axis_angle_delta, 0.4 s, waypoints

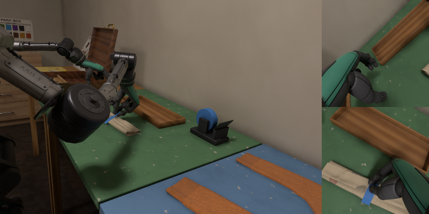R 495 2 821, -42 28 -86, 91 10 -41, 0, tips 15 39 125, 24 52 126, 7 55 126, -10 42 60, -22 41 55. L 513 242 860, 18 -2 -98, -97 16 -18, 64, tips 15 -7 125, 23 -86 125, 6 -86 125, -10 -40 66, -21 -39 60. Base. Camera 145 -754 1120, 56 77 -31, 82 -57 8

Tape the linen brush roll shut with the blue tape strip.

right position: -0.7 0.0 -0.5; rotation: 0.14 -0.99 0.00 17.4; gripper: 2.7; thumb: 0.1 -1.3 0.0; index: 0.0 1.6 -0.1; middle: 0.0 1.3 0.0; ring: 0.0 -0.2 0.6; little: 0.0 -0.1 0.4
left gripper: 6.3; thumb: 0.0 0.0 -0.1; index: 0.0 0.0 0.0; middle: 0.0 0.0 0.0; ring: 0.0 0.0 0.0; little: 0.0 0.0 0.0
